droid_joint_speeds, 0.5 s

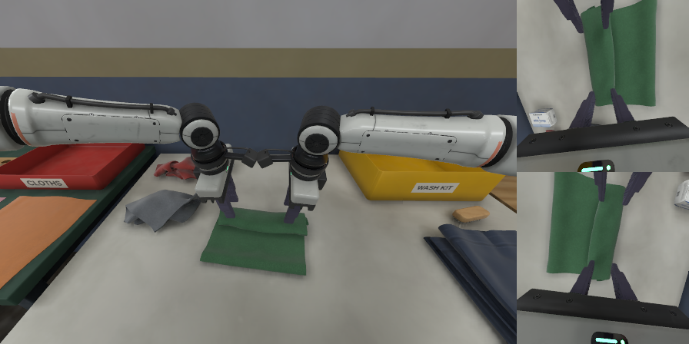R joints 102 29 -98 100 87 -78 -13, 509 -80 73, 25 6 -97, 97 -9 24, 40. L joints 111 26 -111 95 98 -66 -29, 525 72 72, 23 -11 -97, -97 10 -24, 38. Torso joints 282. Base. Head 0 36. Camera 158 0 448, 81 0 -58, 0 -100 0

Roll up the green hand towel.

[-0.05, -0.16, 0.03, -0.54, 0.37, -0.16, -0.41, 0.69, -0.14, -0.20, 0.09, -0.60, 0.36, -0.33, -0.43, 0.67, 0.002, 0.000, 0.000, 0.000, 0.00, 0.00]
